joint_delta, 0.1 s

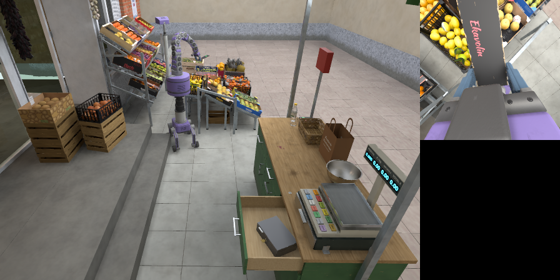R joints 65 2 -8 30 32 11 -26, 265 -407 530, 20 -32 -93, -84 -53 0, 70. Torso joints 233. Base. Camera -3558 893 1589, 79 -31 -53, -36 -93 0

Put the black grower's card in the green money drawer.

R504500502500498500497498 B482494476
